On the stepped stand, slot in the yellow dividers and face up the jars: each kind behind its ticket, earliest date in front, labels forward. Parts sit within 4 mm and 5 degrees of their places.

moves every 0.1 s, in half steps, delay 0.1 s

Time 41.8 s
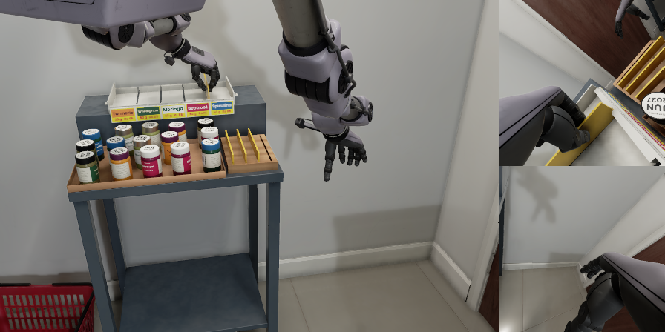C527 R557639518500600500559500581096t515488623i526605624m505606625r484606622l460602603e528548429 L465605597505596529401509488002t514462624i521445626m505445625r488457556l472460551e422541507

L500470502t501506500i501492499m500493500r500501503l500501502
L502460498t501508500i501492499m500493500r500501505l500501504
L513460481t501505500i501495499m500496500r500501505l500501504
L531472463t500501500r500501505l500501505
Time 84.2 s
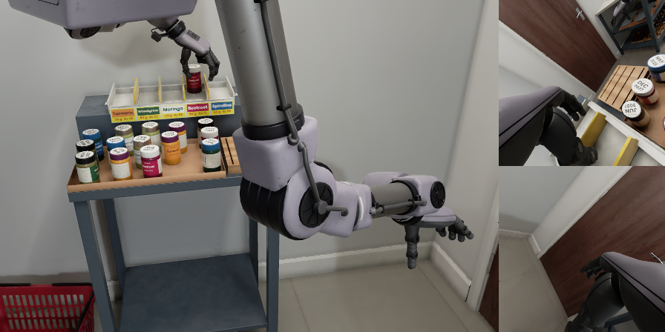C527 R591643436527596496579480558096t515488623i526605624m505606625r484606622l460602603e511568366 L461594588503599515402500518056t515489624i524418626m505418625r489460566l473462559e403536516

L528552403470528509500
L524556407472528509500
L520556413474524509500
L517554421476522511500
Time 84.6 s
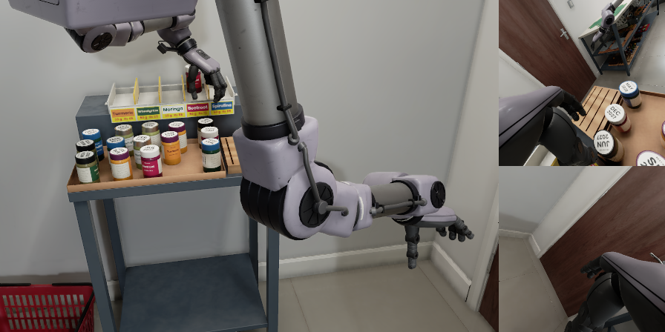C527 R592643436527596496579480558096t515488623i526605624m505606625r484606622l460602603e511568366 L467605568499600495407500537056t515489624i524418626m505418625r489460566l473462559e410543512

L515552429478520511500
L512542443482516509500
L506532460488512506500
L503518476492508504500
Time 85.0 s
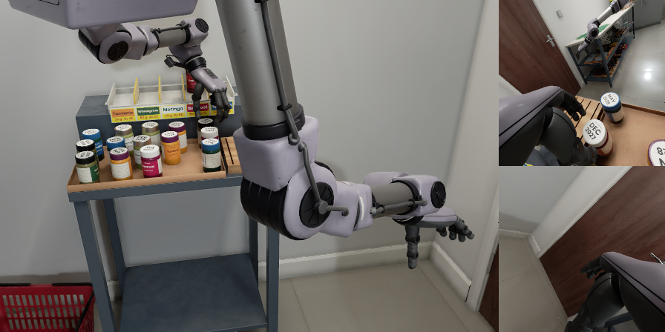C527 R592643436527596496579480558096t515488623i526605624m505606625r484606622l460602603e511568366 L469615554491598482413500548056t515489624i524418626m505418625r489460566l473462559e419548508

L502506492
hold
hold
L500516500
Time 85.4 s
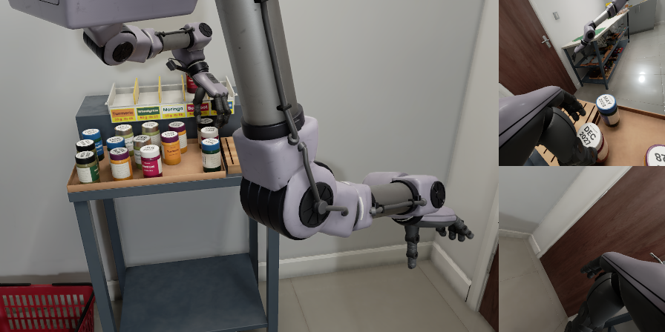C527 R591643436527596496579480558096t515488623i526605624m505606625r484606622l460602603e511568366 L469616552489597480414500551056t515489624i524418626m505418625r489460566l473462559e422549507

L500530500t500498500i500501500m500502500
L502534500t500495500i500505500m500505500
L502528500m500505500
L500516500t500495500i500505500m500505500
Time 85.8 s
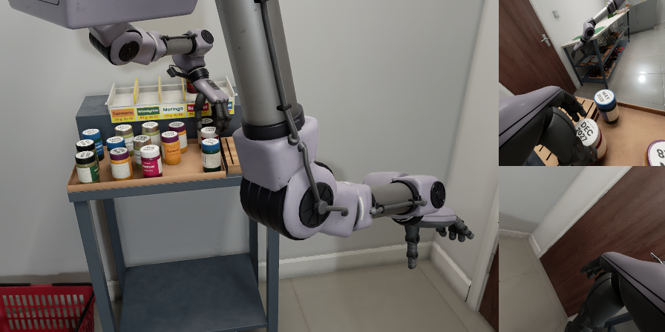C527 R591643436527596496579480558096t515488623i526605624m505606625r484606622l460602603e511568366 L469622552489597480414501550050t515486624i523421626m505421625r489460566l473462559e425549507

Lt500496500i500505500m500504500
Lt500494499i500504499m500503499
L500498502t502478496i499510498m500510497r500500498l500500498
L500484500t503465489i499517496m500517494r500500497
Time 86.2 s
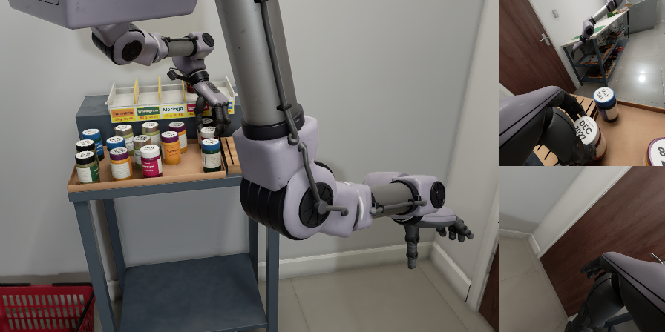C527 R591643436527596496579480558096t515488623i526605624m505606625r484606622l460602603e511568366 L469623552489597480414500550044t515484624i523424625m505424625r489460566l473462559e426549507

L500468500t503466490m500516495r500500497l500500497
L498460500500498502500t503469491m500517495r500500497
L500458500500496500500t503473493i499515497m500515496r500500497l500500498
L500460500500490500500t503477495i499513498m500513497r500500497l500500498
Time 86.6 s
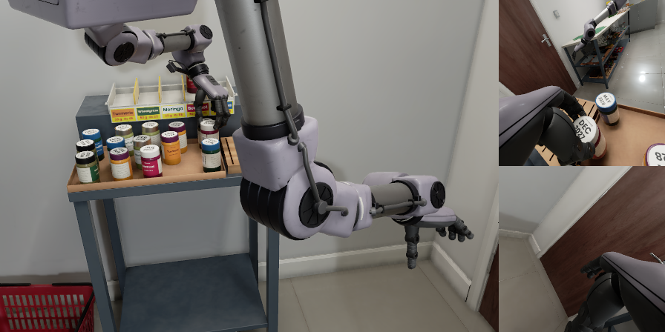C527 R591643436527596496579480558096t515488623i526605624m505606625r484606622l460602603e511568366 L469617552488597481413500550042t514481624i523425625m505424625r489460562l473462556e422549507

L498458502500482500500t502482497i499510499m500510498r500500497l500500498
L498460502500474500500t502486498i499508499m500508498r500499497l500499498
L498460502500468500500t501489498i500507499m500507498r500499497l500499498
L498460500500464500500t501490498i500505499m500505498l500499498
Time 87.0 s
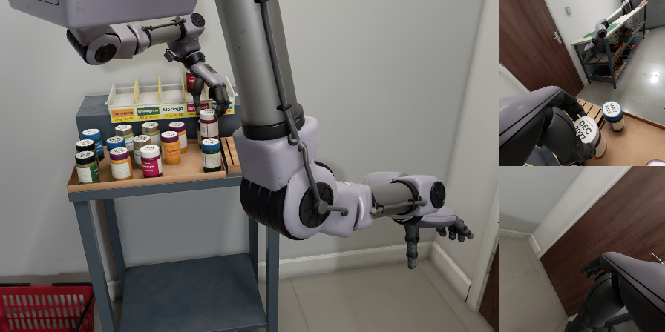C527 R591643436527596496579480558096t515488623i526605624m505606625r484606622l460602603e511568366 L469609552491598480407499537043t515483625i523425626m505425625r488459558l473461554e413548506

L498460500500460498500t501491499m500505499r500499499l500499498
L498460500498460498500t501487498i500506499m500506499
L498460500498460498500t502481497i499508499m500509498r500498499l500499499
L498458500500458500500t502479496i499509498m500510497
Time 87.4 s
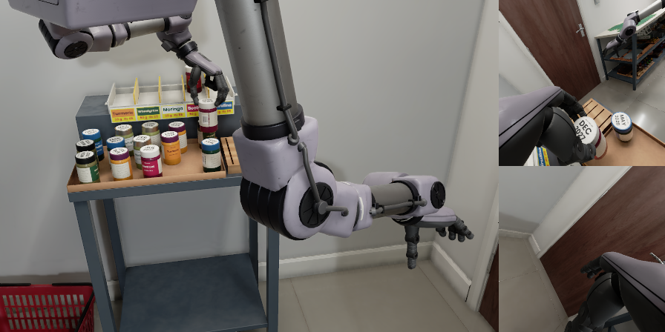C527 R591643436527596496579480558096t515488623i526605624m505606625r484606622l460602603e511568366 L469600552497597478401499510043t515483624i523425625m505425625r488458557l472460551e398545505

L496460498500458500500i499510498
L498460498500458500500t502481496
L500460500500458498500t502482497i499509499m500509498
L502462500500458498500
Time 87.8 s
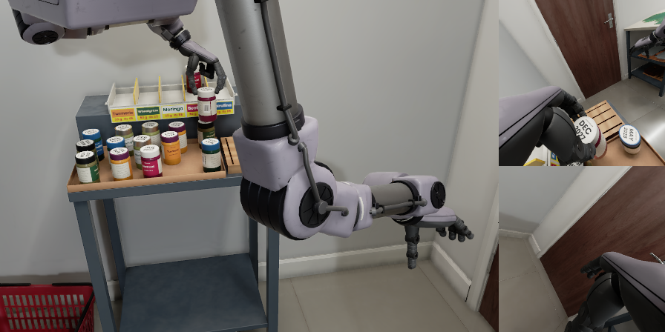C527 R591643436527596496579480558096t515488623i526605624m505606625r484606622l460602603e511568366 L469592552504598478402499480043t515483624i523425625m505425625r488457556l472460551e385537505

L504464500500460500500
L506466502500460500500t502483497
L508468504500458498500t501484497i499508499m500508498
L504472506500458498500t501485498i499507499
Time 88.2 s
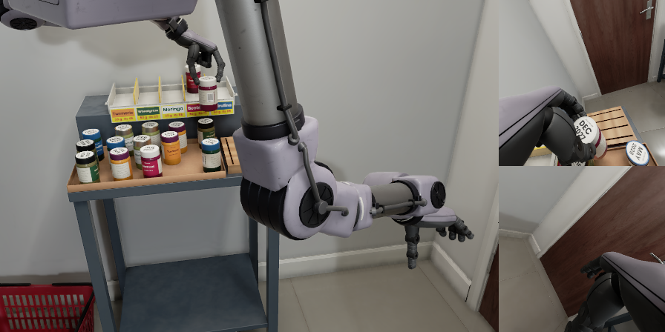C527 R592643436527596496579480558096t515488623i526605624m505606625r484606622l460602603e511568366 L470584552510598481412500453043t515483624i523425626m505425625r488457556l472460551e377529505

L502476510500458500500
L499478514500458500500t501486498m500507498
L495482518498458500500
L487484523500460500500t501487498i500506499
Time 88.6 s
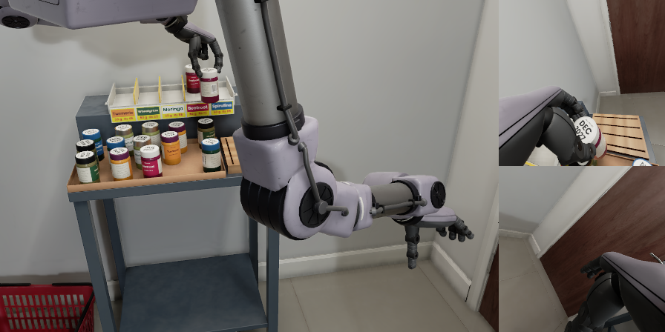C527 R592643436527596496579480558096t515488623i526605624m505606625r484606622l460602603e511568366 L471579554516598485429500429043t515483625i523425626m505425625r488457556l472460551e374528504

L485486527500460500500
L481488531500458500500
L481492533500458500500
L479496537500458500500
